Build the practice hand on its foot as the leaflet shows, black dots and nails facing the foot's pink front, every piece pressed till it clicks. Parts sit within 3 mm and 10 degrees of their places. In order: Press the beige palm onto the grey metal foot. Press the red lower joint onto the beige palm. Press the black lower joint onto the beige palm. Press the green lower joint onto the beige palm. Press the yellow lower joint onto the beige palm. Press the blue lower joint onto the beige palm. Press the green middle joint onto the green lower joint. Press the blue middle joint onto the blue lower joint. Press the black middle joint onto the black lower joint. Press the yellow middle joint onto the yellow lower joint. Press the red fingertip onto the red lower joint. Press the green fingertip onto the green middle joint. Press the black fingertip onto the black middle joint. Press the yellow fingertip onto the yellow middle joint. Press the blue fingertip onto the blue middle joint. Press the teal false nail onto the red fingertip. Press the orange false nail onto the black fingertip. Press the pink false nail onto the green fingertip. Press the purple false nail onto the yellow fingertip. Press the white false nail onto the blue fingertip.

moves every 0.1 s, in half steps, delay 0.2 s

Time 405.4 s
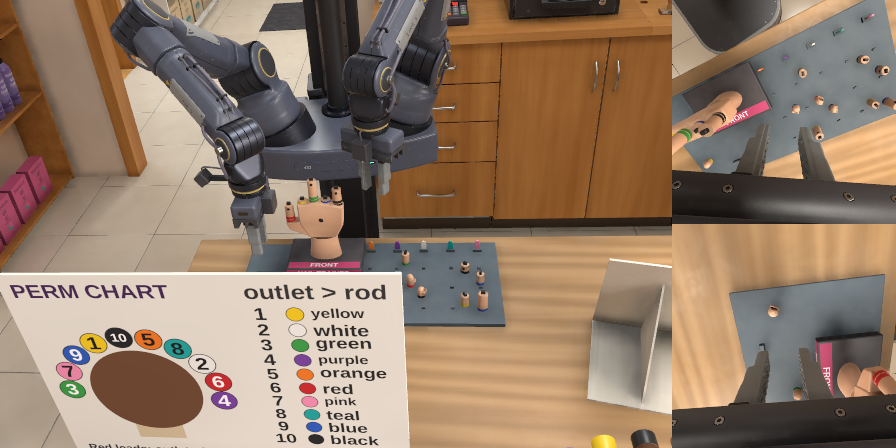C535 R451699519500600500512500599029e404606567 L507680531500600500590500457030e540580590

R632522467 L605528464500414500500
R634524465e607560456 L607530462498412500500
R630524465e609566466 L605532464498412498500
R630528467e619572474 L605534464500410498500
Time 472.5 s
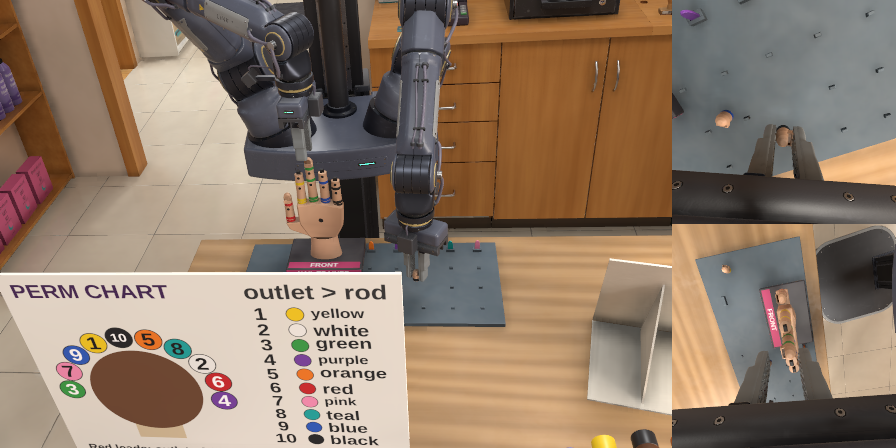C535 R466659542500600499533501594029e406583590 L515711515500600500579500439016e529597569

R442546457500600500500 L430400559502562500500e505444562
R442558457500598500500 L432404559502560500500
R442570457500598500500 L431402561502562500500
R442576457500598500500e496524468 L427400562502564500500
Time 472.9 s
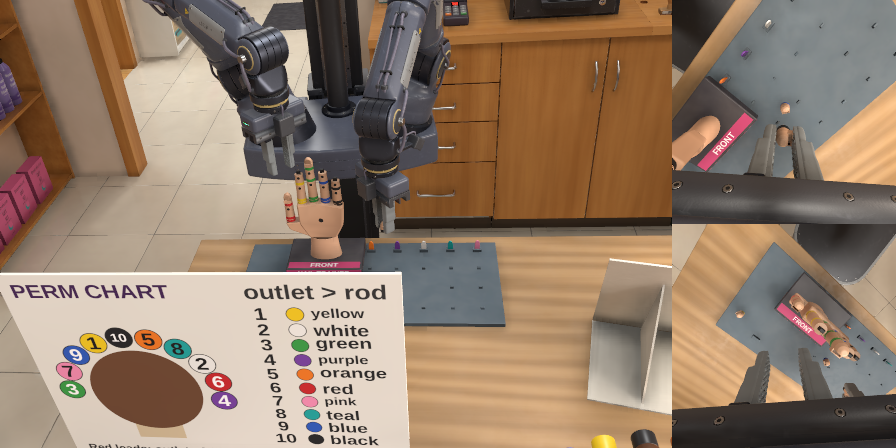C535 R454667533500600500588500548029e406584589 L501690528500600499544499410016e529584584

R445582458498594500500 L429406561502562500500
R444590456498592500500 L430414559500560502500
R451598461498582500500 L452450544500542502500
R456606466498568500500 L473488526502520500500
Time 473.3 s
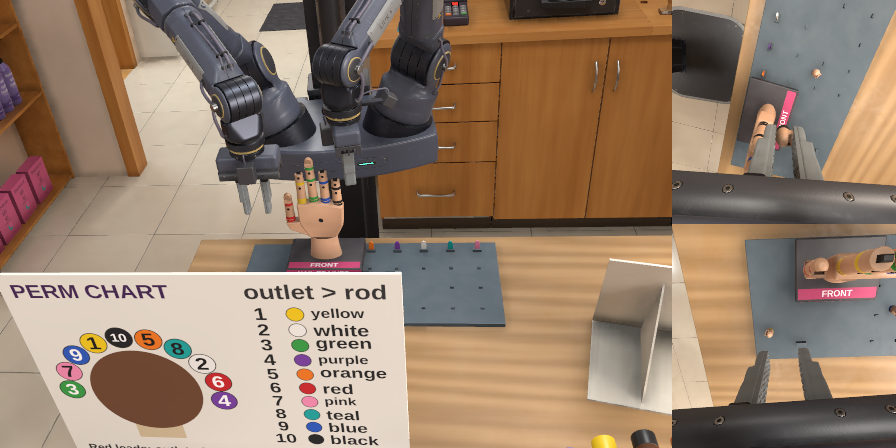C535 R442686523500600500598500479029e406590582 L485670540500600499499499400016e531577595

R473618479498540500500 L488504513
R490620492 L497504505500500500500
R500592502
R503556504e498534472 L502498502
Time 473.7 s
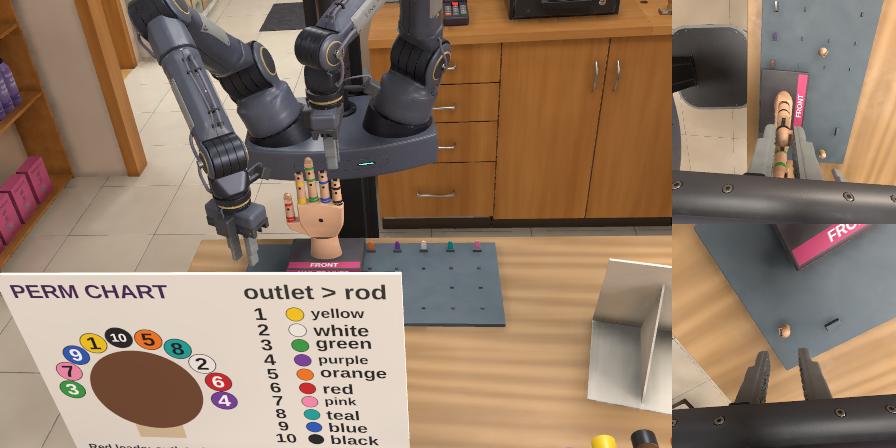C535 R435710518500600500586500449029e408600570 L481668544501600500490500401016e531577595

R503526504e495520487
R500508502500500500500e499508494
hold
hold
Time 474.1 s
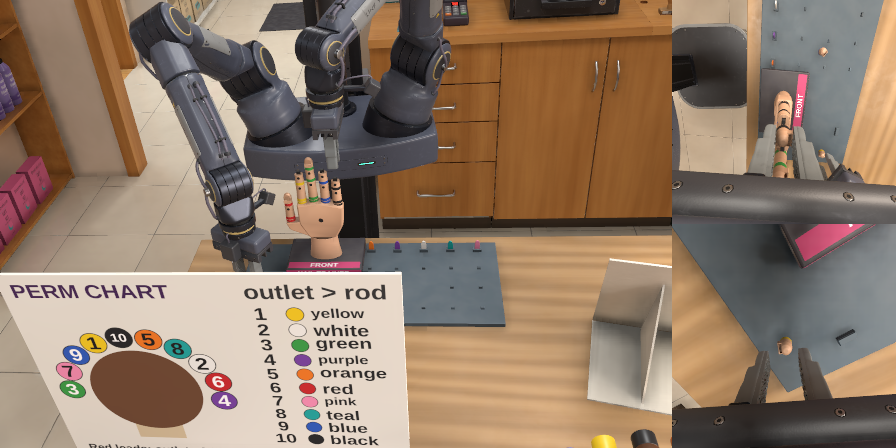C535 R435718518500600500586500449029e407605567 L482668544500600500490500401016e531577595

hold
R502498502
R504498501 L502500502
hold
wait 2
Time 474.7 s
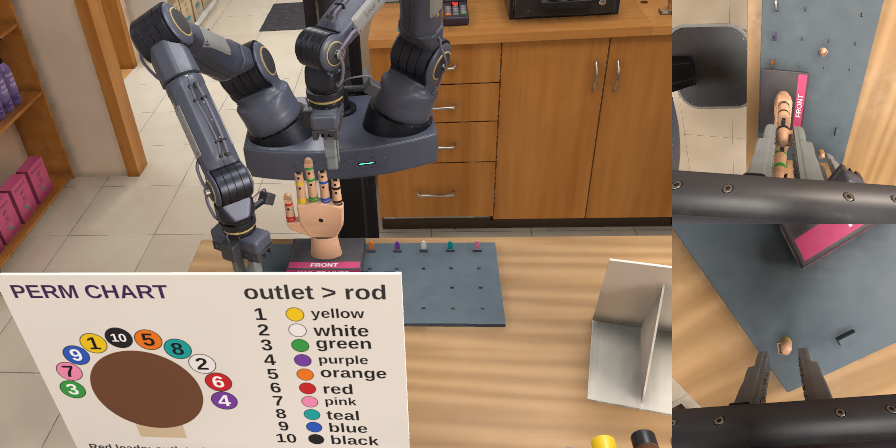C535 R436718518500600500586500449029e408605566 L482668543500600500490500401016e531577595

R502518502500496500500 L501512504
R502536502500494498500 L503526504
R500540502 L502526502
R500530500 L500516500
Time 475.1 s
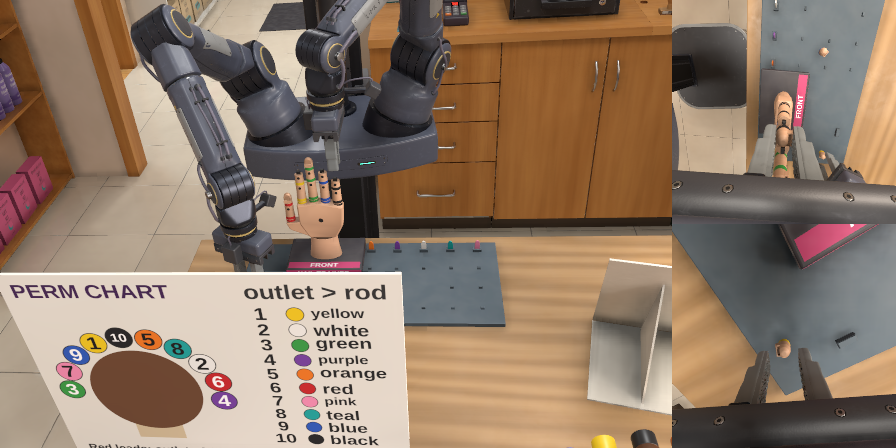C535 R436722518500600500587500451029e408607564 L482672544501600500490500401016e530577594

R500516502 L500514502
L502514502
L503514504
L503518504
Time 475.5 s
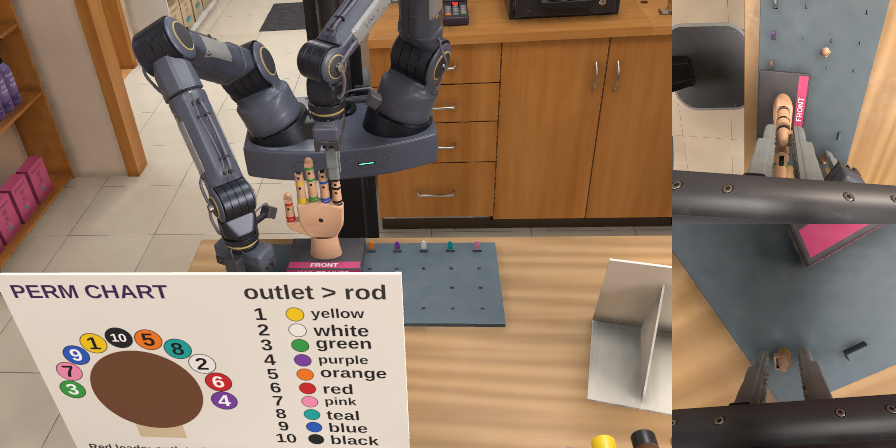C535 R436727518501600500587499452029e408610563 L482675543500600500490500401016e529578593

L501522504
L502524502
L503520504
L503518504
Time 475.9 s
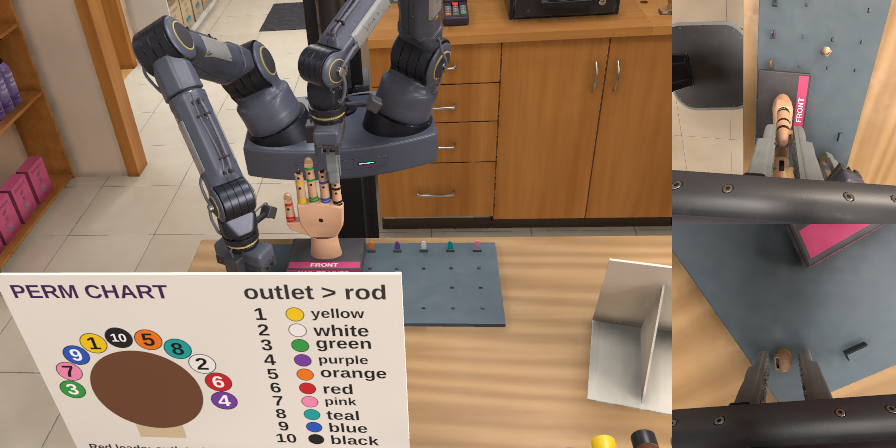C535 R436727518501600500587499452029e408610563 L482676543500600499490499401016e529578592

L503506504
L503496504
L503494504
hold
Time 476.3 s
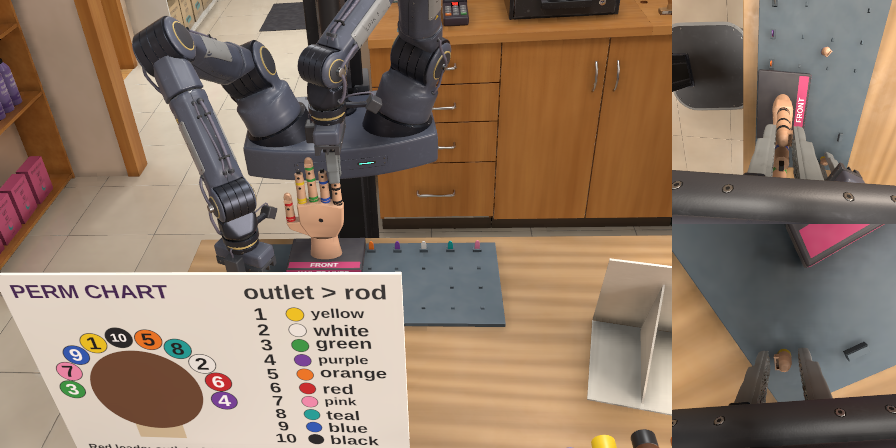C535 R436727518501600500587500452029e408610563 L482676543500600500490500401016e529578592

hold
hold
R500498502500500500471 L502496502500500500513
hold
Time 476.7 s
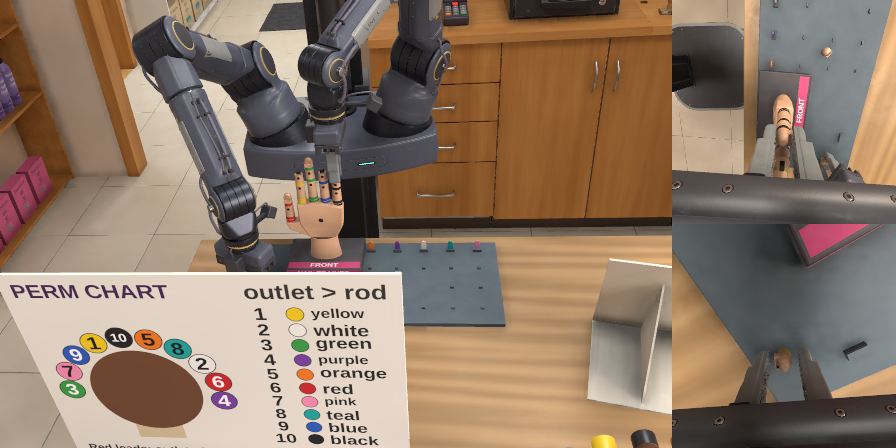C535 R436727518501600500587499452029e408609563 L482676544500600500490500401016e529578593

hold
R502500502
L500498502
hold
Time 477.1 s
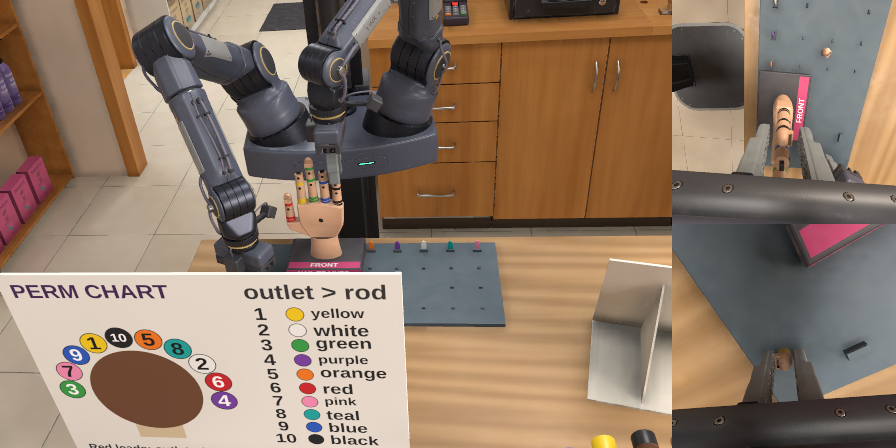C535 R436726518501600500587499452016e408610563 L482676544500600500490500401029e529578593

R500496502 L500496502
R500476502 L504476501
R503450504498498502500 L514458499500502500500
R507418507498486502500 L548468484500516500500
R513398514500468500500 L581496465500532500500
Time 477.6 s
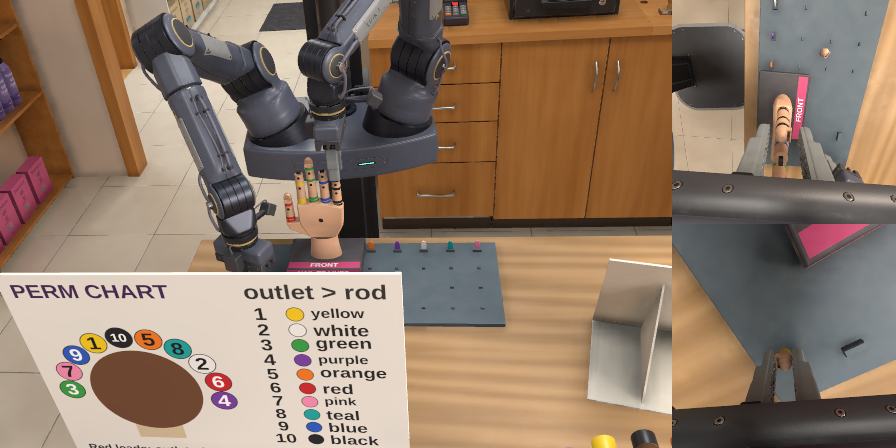C535 R436721518500600500588500452016e408606565 L483671543500600500489500401029e531577594

R526400527502440500500 L578550452500540500500
R536408538502416502500e482462544 L557600448500544500500
R544412544500406502500e484468542 L537628450500544500500
R546414546500404500500 L525632454500540500500
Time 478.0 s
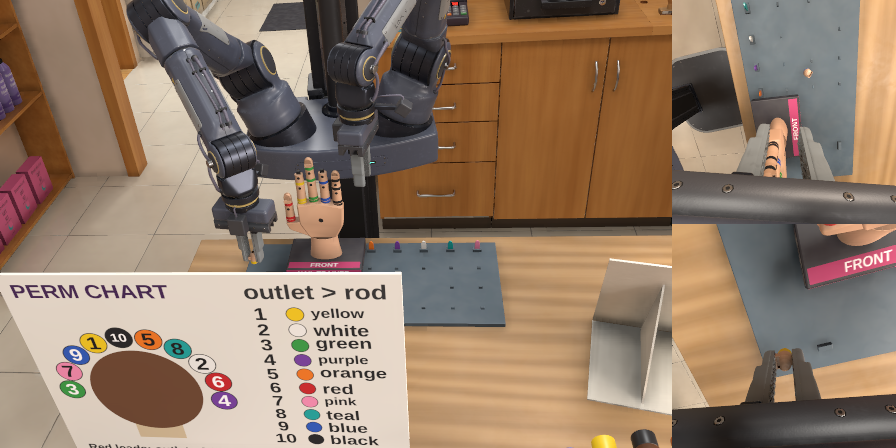C535 R441701523500600500600500492016e405595575 L498681533500600500462500407029e537581587

R547412550500402500500 L518636458498536500500e483570416
R547412550502404500500 L513632463498534500500e482576422
R549414551502404502500 L507604476498522500500
R549418549500404502500 L503568487498508500500
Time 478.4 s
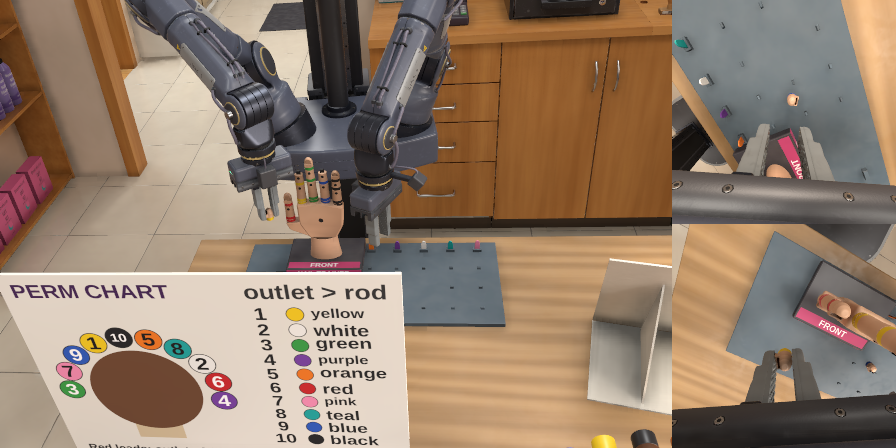C535 R451682533500600499581500559016e403589585 L502709524500600501438501421029e535596570

R549420549500406500500 L501532496498502500500
R546428548502410500500
R533462534502440500500 L498500502
R518494521500472500500
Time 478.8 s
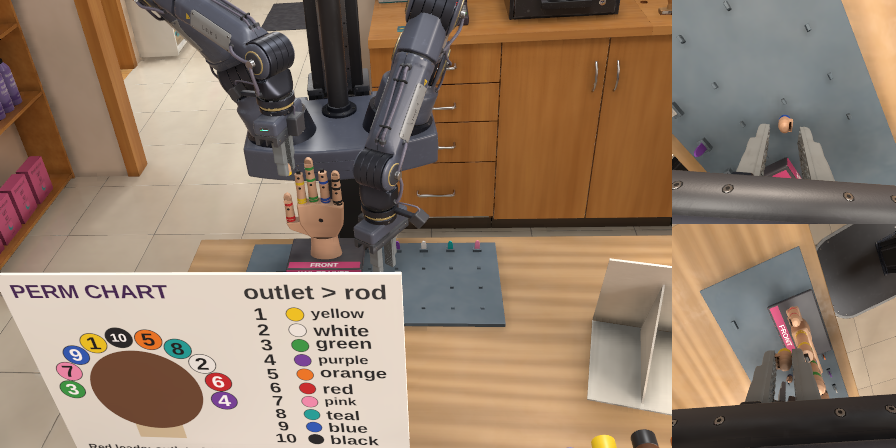C535 R461665543500600500523500597016e403585591 L503718522500600500435500424029e534602565

R508504511500490500500
hold
hold
hold
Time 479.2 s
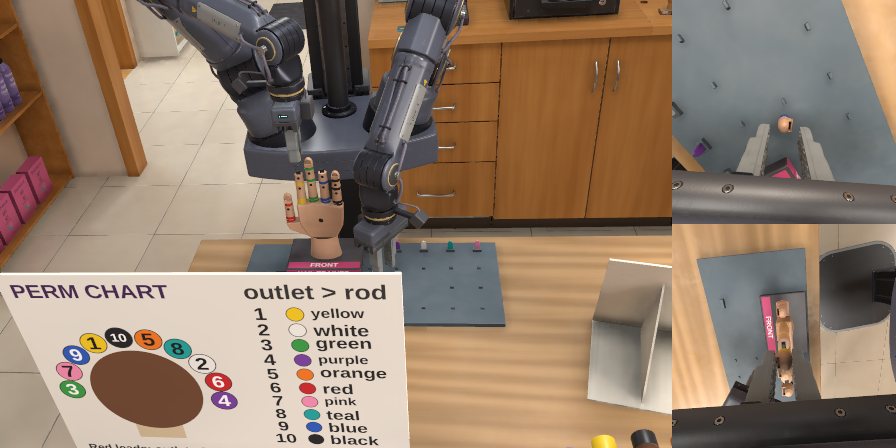C535 R464664546500600500510500599016e403585591 L502718522500600500435500424029e533602565

hold
hold
R498500500
hold
R500500502
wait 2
R502512502 L498518502500498500500
R502524502 L498536502
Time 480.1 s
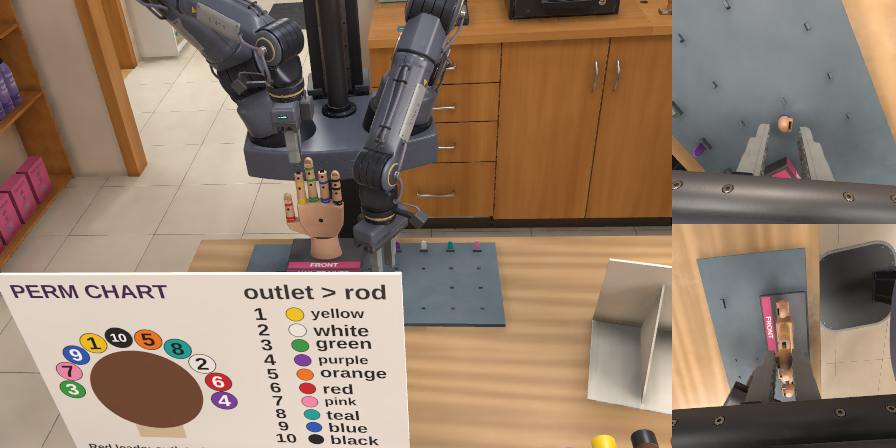C535 R464665545500600500510500599016e403585590 L502718522500600500435500424029e533602565

R502524502 L498540500500498500500
R500518502e495510487 L500530500
R500514502 L500516502
R501512504
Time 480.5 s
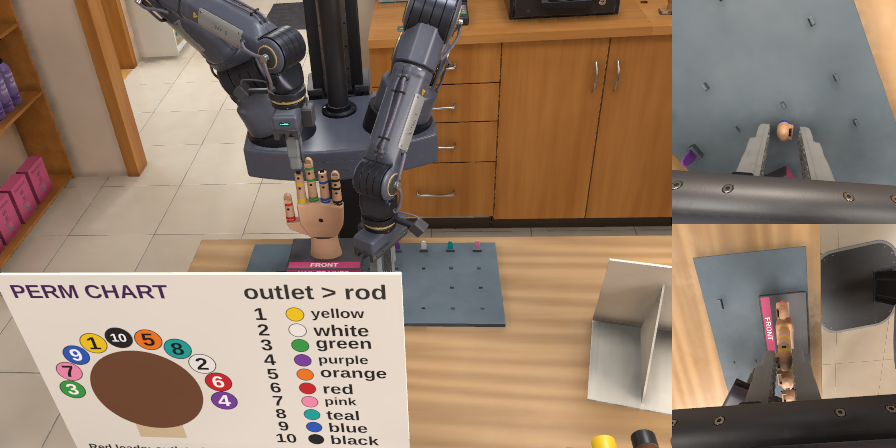C535 R464669545500600500510500599016e403586588 L502725522500600500436500423029e531607562

R501516504
R500520502
R498524502
R498524502
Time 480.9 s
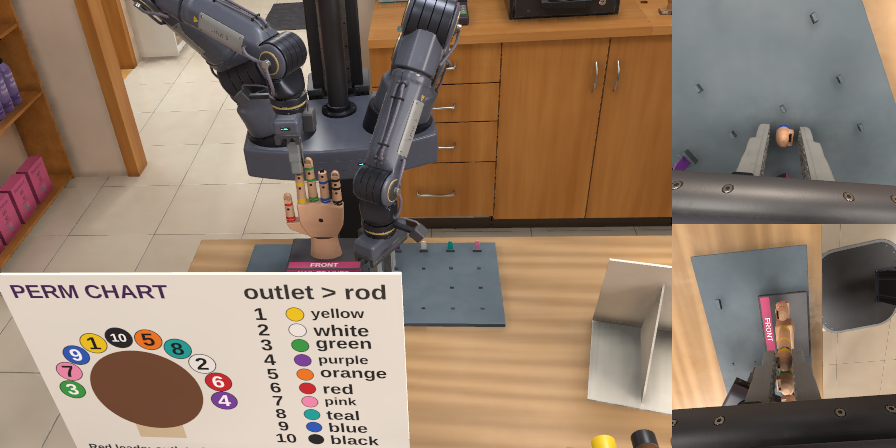C535 R464671545500600500510500599016e403587587 L502727522500600500436500423029e531607562

hold
hold
R497508505
R497498505
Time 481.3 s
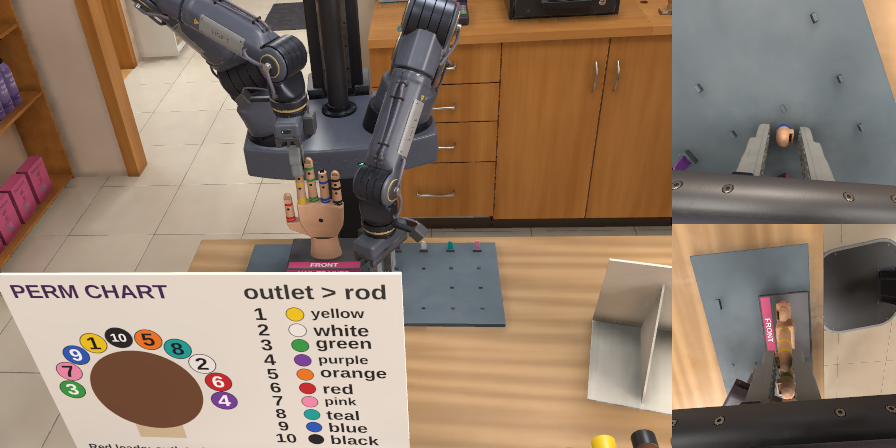C535 R464672545500600499510501599016e403587587 L502727522500600500436500423029e531607561

R499496504
R498496502
hold
hold
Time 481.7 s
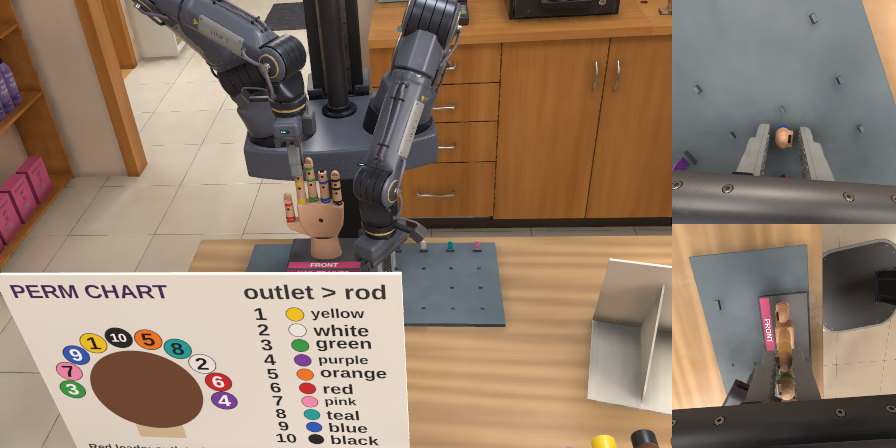C535 R464672545500600500510500599016e403587587 L502727522500600500436500423029e531607562

R501496504500500500511 L500498502500500500471
hold
R500496502
hold
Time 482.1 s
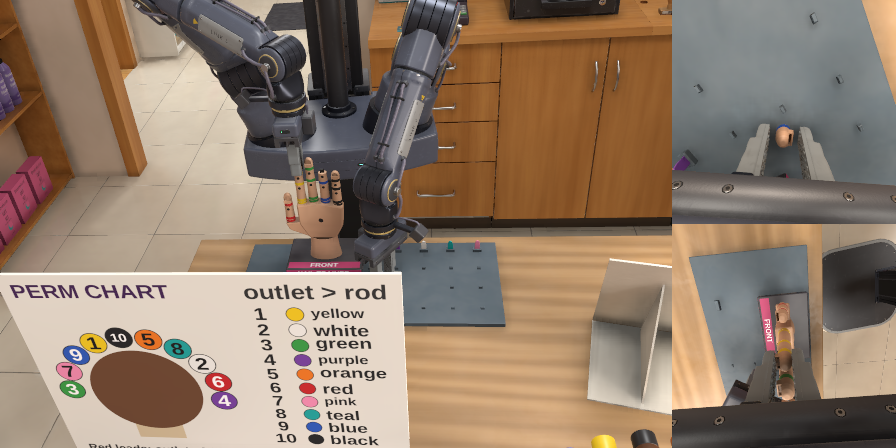C535 R464672546500600500510500599016e403587587 L502727522500600500436500423029e531607562

hold
hold
R500496502 L500496502
R496480503 L500480502
R483462506 L500454502
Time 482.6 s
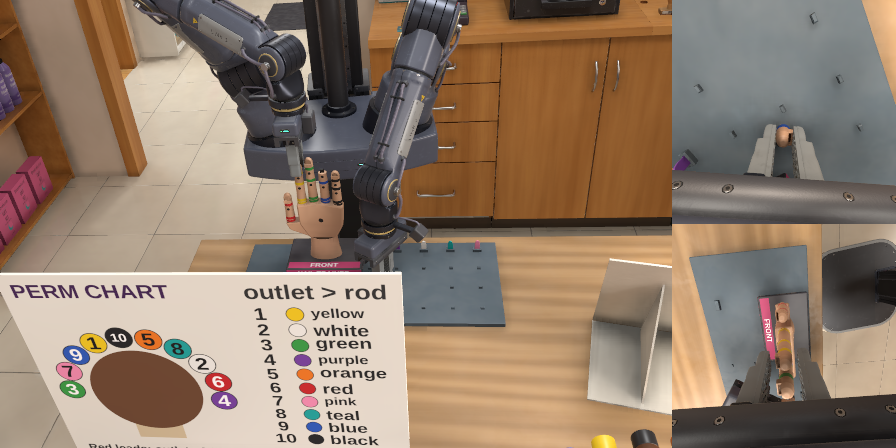C535 R464671545500600500510500599027e403587587 L502726522500600500436500423016e531607562

R437456513500512500500 L500416502
R390462520500526500500 L497386505500498500500
R371468528500540500500 L486370513500490500500
R372472534500548500500 L478364521500482500500
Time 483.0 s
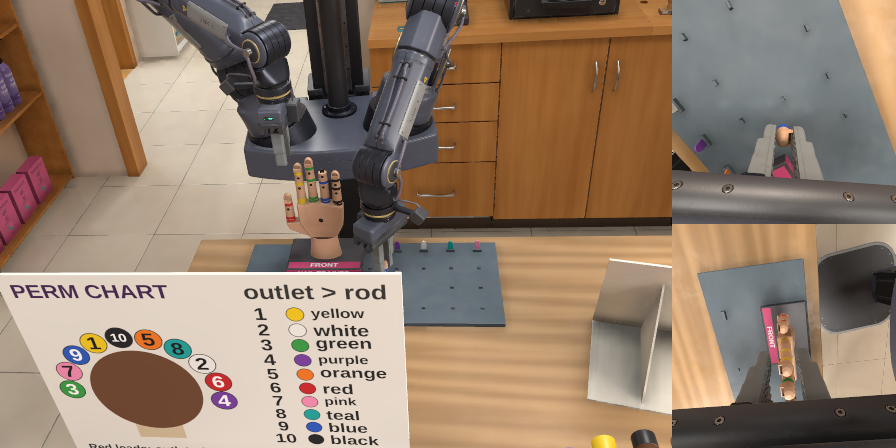C535 R451663547500600500519500598027e398582601 L502710522500600500437500423016e535597569

R404486530500542502500 L466370531500474500500
R443500520500528502500 L455380540500468500500
R473504508500516500500 L442388548502462500500
R491500504 L432394559502456500500
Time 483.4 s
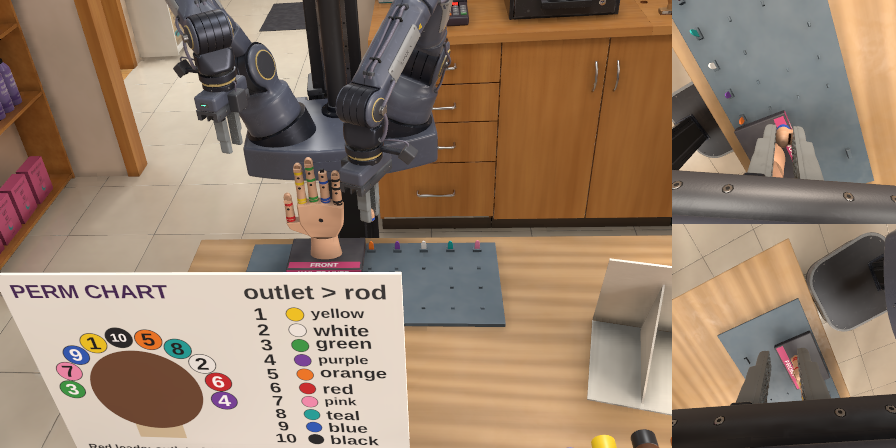C535 R430660553500600500547500589027e398576620 L495683528500600499452499413016e536584583

L427412564500454500500
L427430564500454500500e466474546
L448470547500470500500
L471502526500484500500
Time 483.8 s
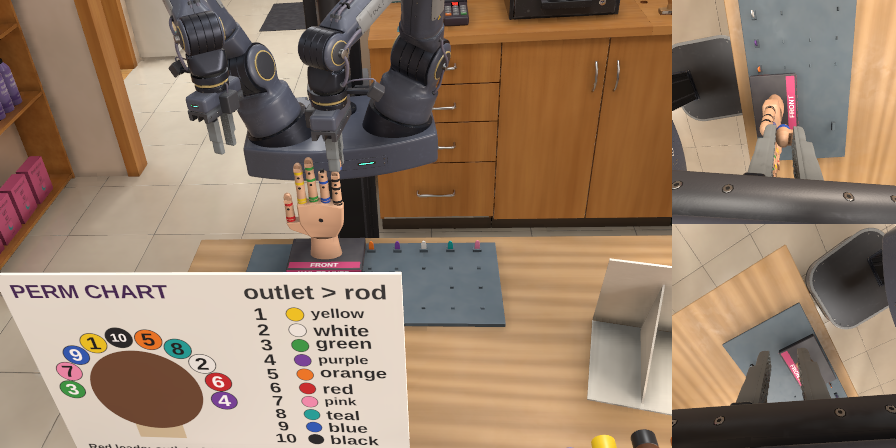C535 R429660553500600500549500587027e398576621 L480663541500600499483499401016e530577595

L492514510
hold
hold
hold
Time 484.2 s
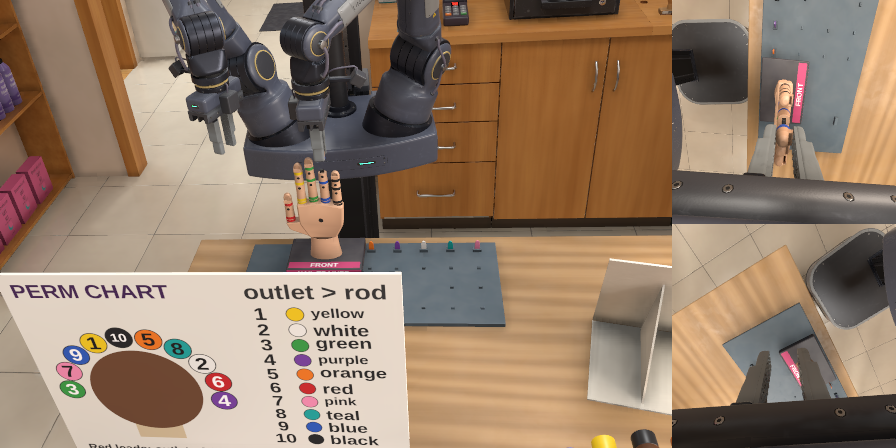C535 R429660553500600500549500587027e398576621 L476664544500600500490500400016e528577596

hold
L500512502
L500524502
L500524502
L500518502500500502500
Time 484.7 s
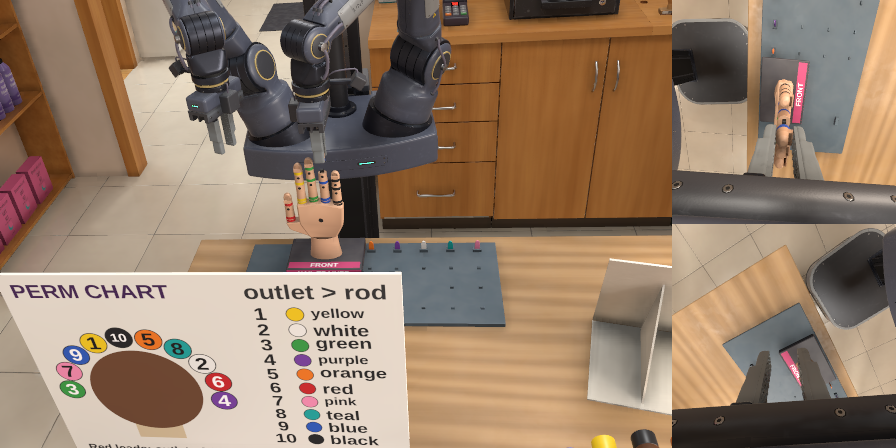C535 R429660553500600500549500587027e398576621 L475666544500600500490500401016e527577595

L500514502
L500512502
L502514502
L502520502
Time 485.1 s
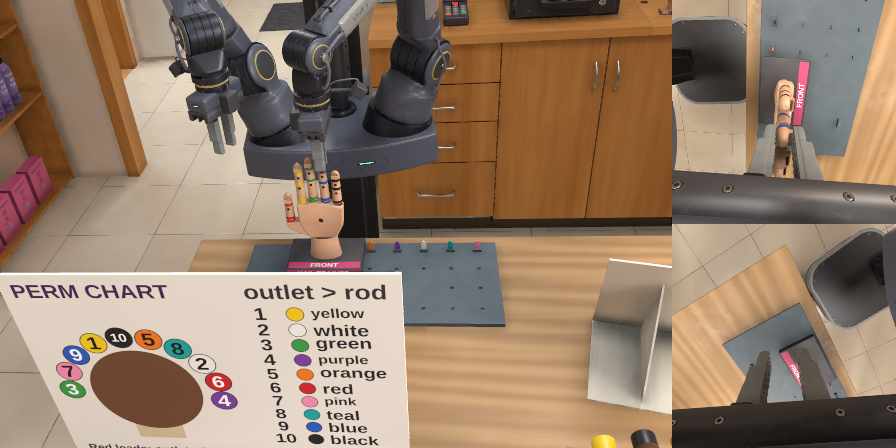C535 R429660553500600500549500587027e398576621 L475670544500600500490500401016e527578594

L503524504
L505526503
hold
L503518504
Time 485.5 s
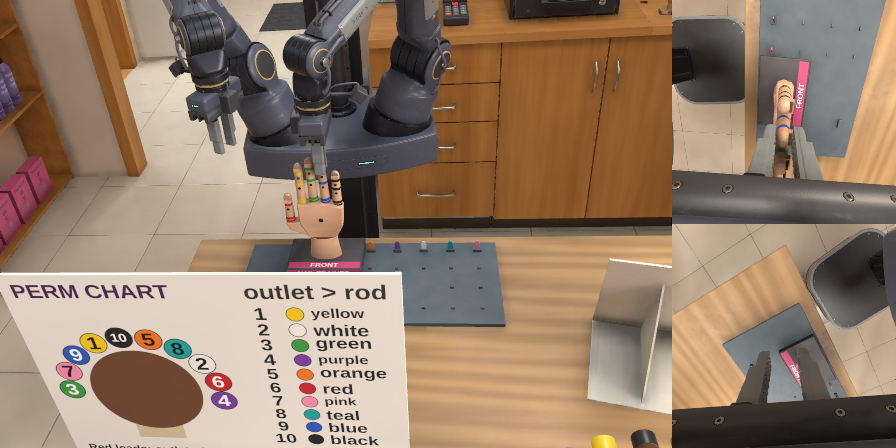C535 R429660553500600500549500587027e398576621 L475671544499600499490499401016e526578593

L503508504
L505498503
L503496504
hold
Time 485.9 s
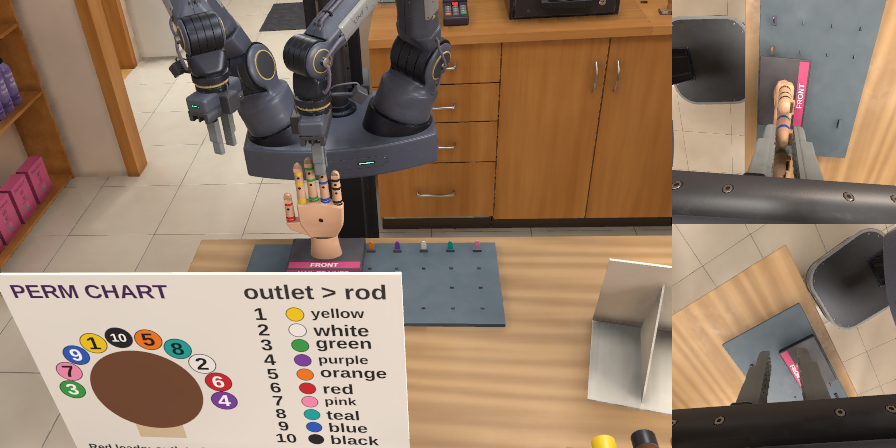C535 R429661553500600500549500587027e398576621 L475671544500600500490500401016e526578593

hold
L502496502
R500500502500500502490 L502496502500500500511
hold
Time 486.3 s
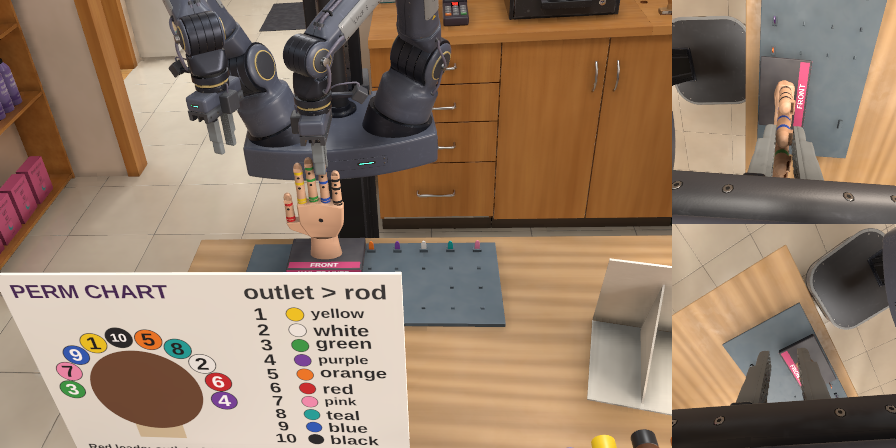C535 R429660553500600500549500587027e398576621 L475671544500600500490500401016e526578593

R502498502500500500500
hold
hold
hold
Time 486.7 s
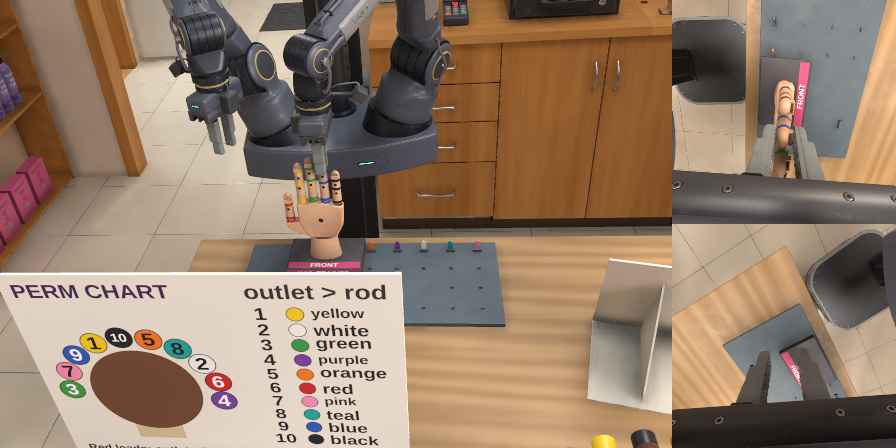C535 R429660553500600500549500587017e398576620 L476671544500600500490500401027e527578593

R503500504 L500496502
R511502516500508500500 L500480502
R528504529500520500500 L508462500
R558516533500548500500 L546450485
R586530532500572500500 L587448464
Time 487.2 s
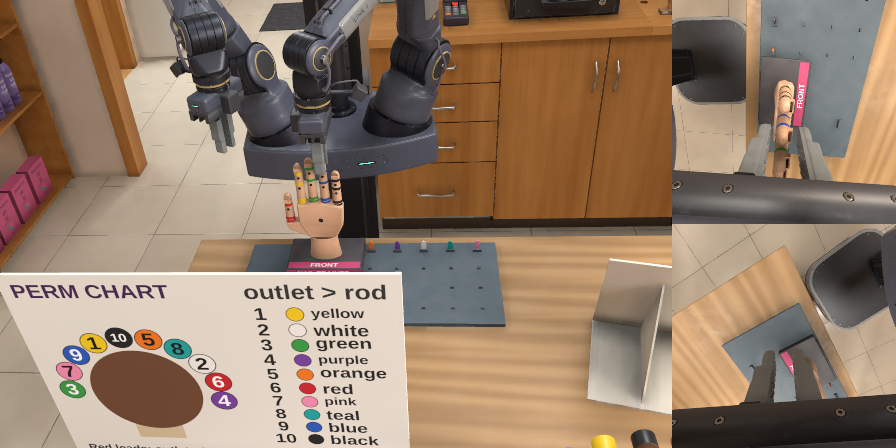C535 R430661555500600500553500585017e399575622 L475668544500600500490500401027e528577595

R604542522500582500500 L612452451
R607546515500582500500 L616460450
R610550510500584500500 L620460449
R610550508500582498500 L618462449
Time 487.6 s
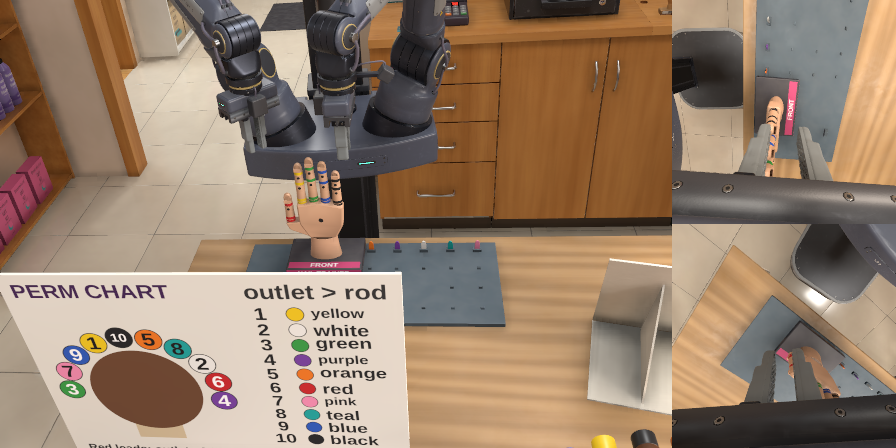C535 R449668560499600500588500548017e400577609 L494658536499600500490500401027e539576597

R613552504500584498500 L622462449
R612552500500582498500 L620466449500502498500
R614554497500580498500 L618468449
R615556495498582498500 L613472453
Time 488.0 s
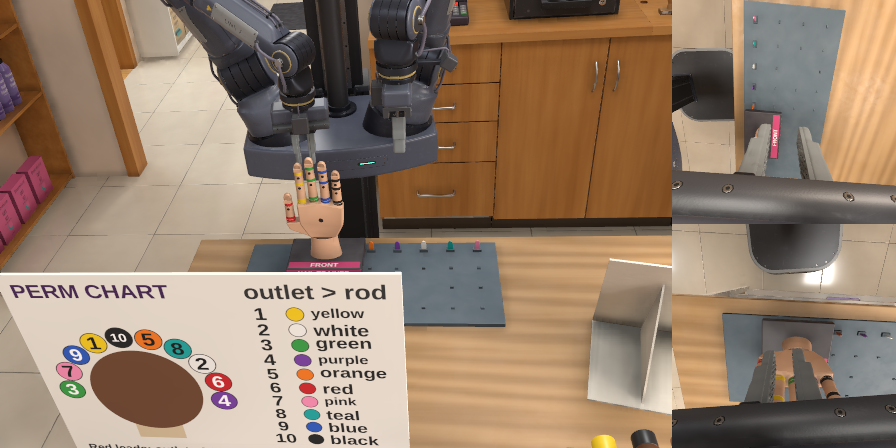C535 R473679561499600500599501489017e415581589 L520650524499600500490500401027e547577597

R611556492498580500500 L585484464500500500500
R612558489500582498500 L556494476
R613558485500582498500 L527500491
R611556482498580498500
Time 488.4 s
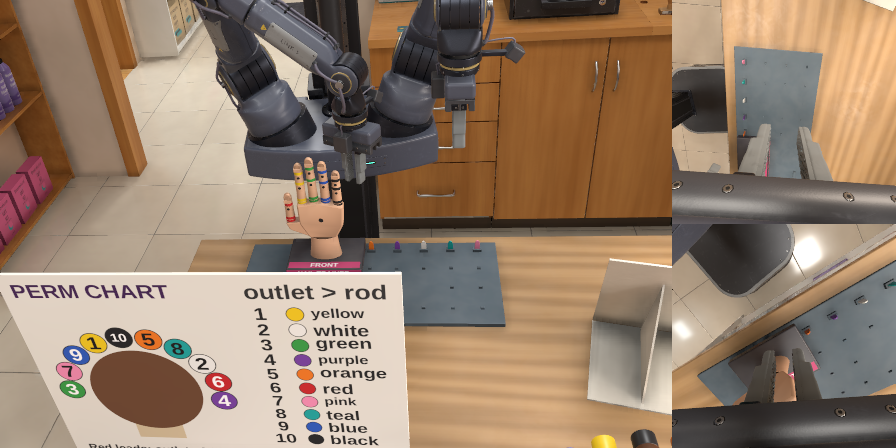C535 R497692560499600501576501435017e441588578 L541645515499600500489500401027e551581592

R612558477498580498500e614558487
R607558474498578498500e606566491
R603560463498574498500e600576492
R593556457498562498500
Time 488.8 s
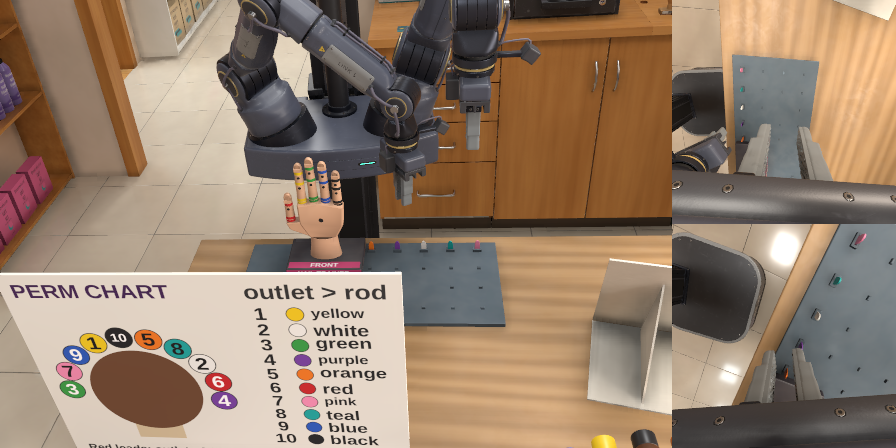C535 R521705556499600501527501404017e466600575 L543645514500600500489500401027e551581592

R563548459500540498500
R528534468
R506516478
hold
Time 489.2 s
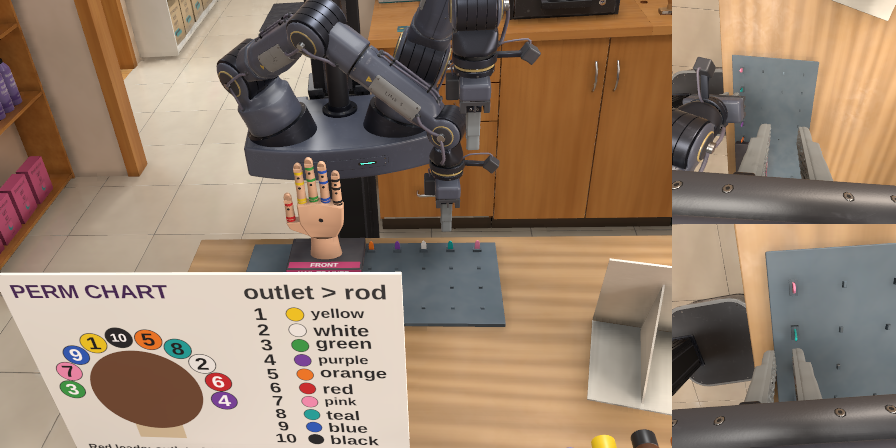C535 R538717548498600501490500400017e480614574 L544646514500600500489500401027e551581592

L498498502
hold
hold
hold
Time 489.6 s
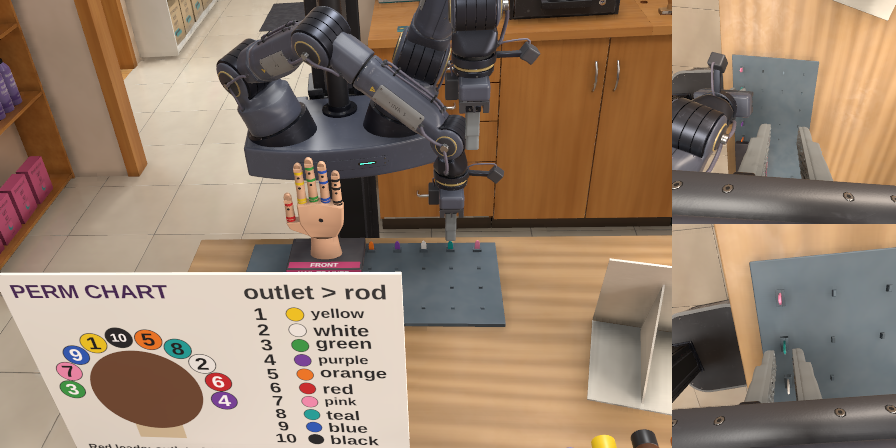C535 R539718546499600500490500400017e480615573 L543645514500600500489500401027e551581592

L496498501
R496496501 L494498501
hold
hold
L496498503
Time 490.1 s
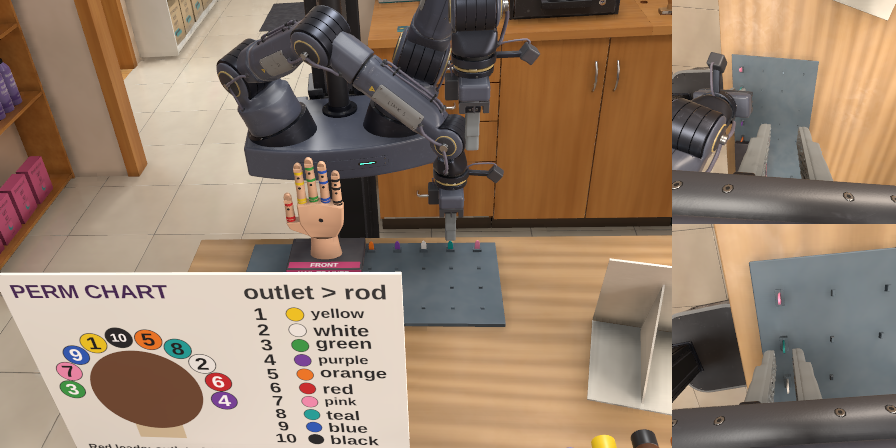C535 R538718546499600500490500400017e480615573 L543645514500600500489500401027e551581592

hold
R498504502
R498516502500502498500
R498524502
R498524502
R498516502
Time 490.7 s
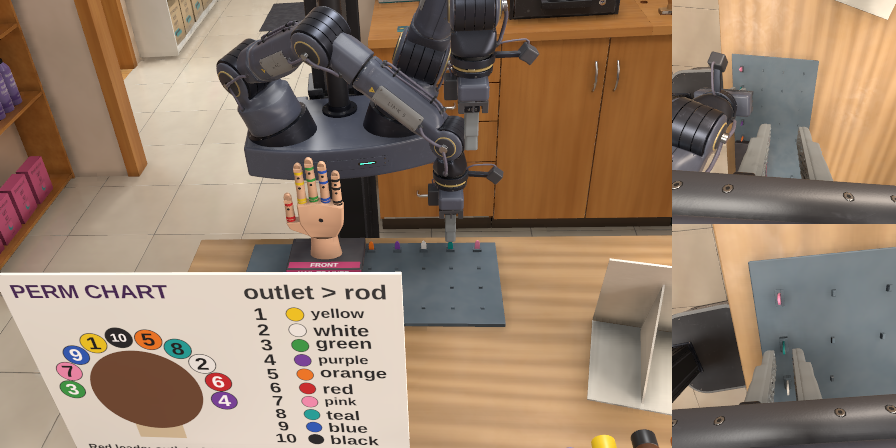C535 R538720546500600500490500401017e480616573 L543645514500600500489500401027e551581592

R498506500
R498500500
hold
hold
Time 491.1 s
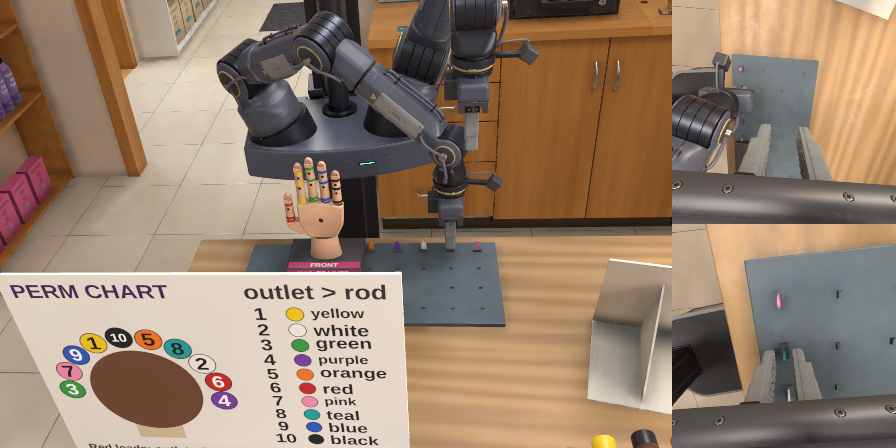C535 R539723546500600500489500401017e481618573 L543645514500600500489500401027e551581592

R498498502500500500483 L498498502500500500473
hold
hold
hold
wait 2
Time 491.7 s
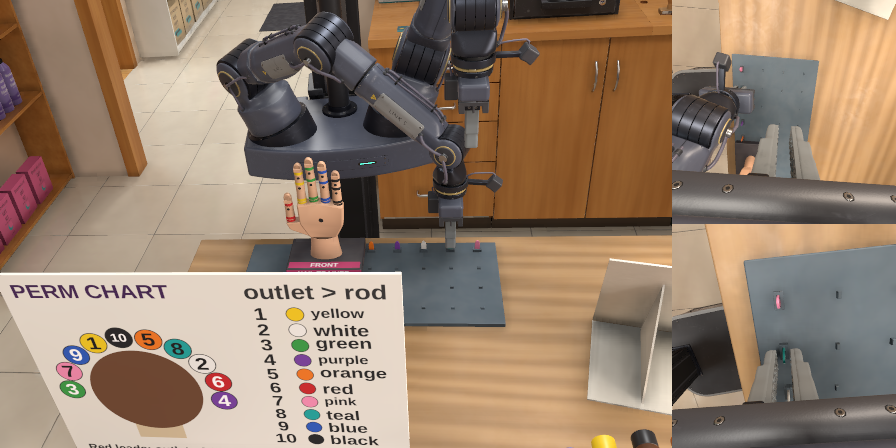C535 R539723546500600500489500401002e481618573 L543645514500600500489500401000e551581592

R498488502
R498470502
R489450515
R466432544498498500500e474426534
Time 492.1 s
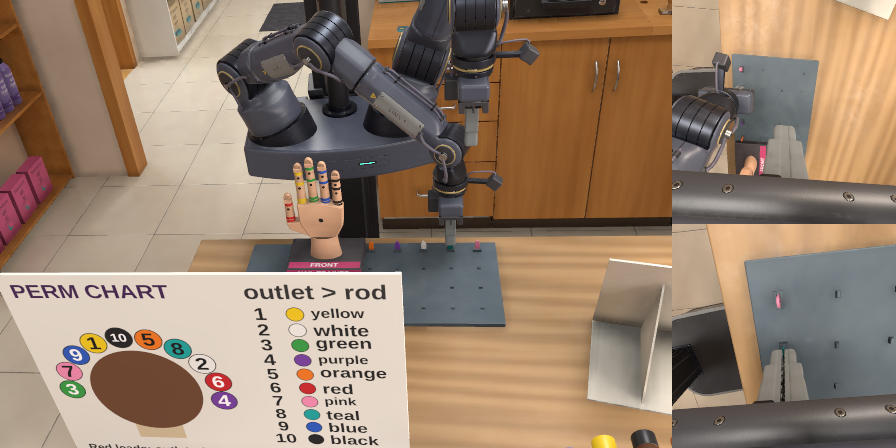C535 R539720546500600500489500401001e481616573 L543645514500600500489500401000e551581592

R439424559e465398558
R409426555e452394565
R388432541502496500500e429404553
R376438531502486502500e407420535
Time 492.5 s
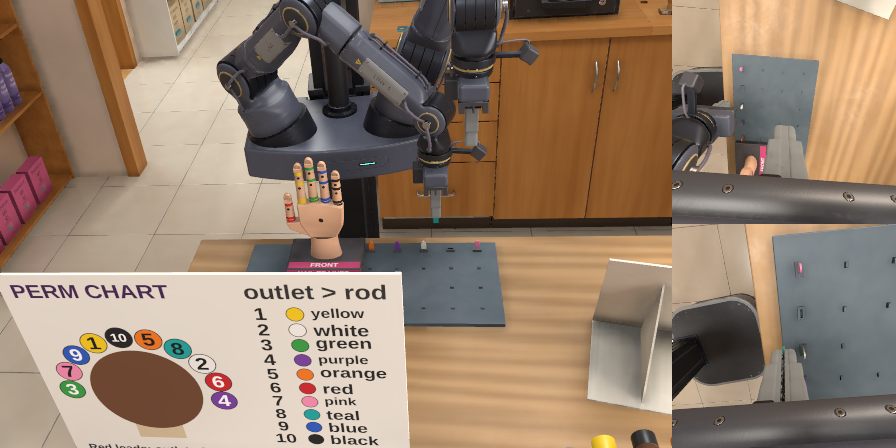C535 R527706556500600499490499400001e473597584 L543645514500600500489500401000e551581592

R378444523500466502500e396438521
R389448514500438502500
R396454509500414502500 L489498508500500502500
R403460503500402502500 L469498519499500506500
